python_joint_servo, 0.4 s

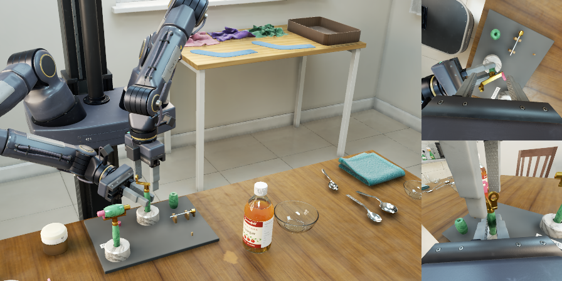R joints 39 86 37 118 -30 -50 113, 501 -2 73, 78 57 -26, 59 -81 0, 16. L joints -17 56 12 84 -35 55 -24, 501 -1 132, 0 0 -100, 95 30 0, 63. Torso joints 526. Base. Camera 1553 -327 794, -81 39 -45, 43 90 2
right.servo_j([0.679, 1.509, 0.654, 2.056, -0.522, -0.881, 1.965])
right.gripper.move(0.016)
left.servo_j([-0.288, 0.972, 0.216, 1.465, -0.613, 0.967, -0.424])
left.gripper.move(0.063)
torso.move(0.526)
base.move(0.000, 0.000, 0.000)

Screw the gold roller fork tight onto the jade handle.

right.gripper.move(0.000)
left.servo_j([-0.372, 0.959, 0.086, 1.467, -0.490, 0.928, 0.081])
left.gripper.move(0.023)
